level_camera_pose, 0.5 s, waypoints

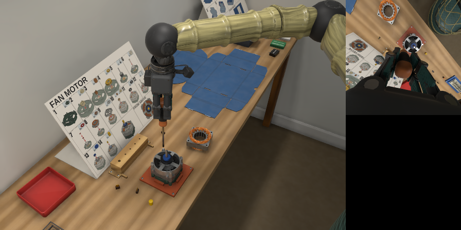R -27 668 753, -1 100 0, -7 0 -100, 27. Camera 921, 0 68 74, 100 0 0
R493667438499600500493500400027

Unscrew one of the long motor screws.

R493667438498600501412499452000
